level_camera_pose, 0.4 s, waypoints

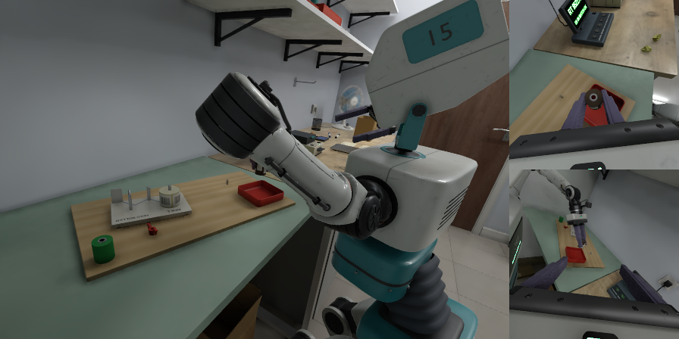R 342 142 861, -94 34 -10, -22 -33 92, 128. L 48 280 766, 10 78 62, 99 1 -17, 36. Base. Camera 402, 3 36 93, 100 -9 0
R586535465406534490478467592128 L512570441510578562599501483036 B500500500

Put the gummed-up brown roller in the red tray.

L513577442512578562598500481026
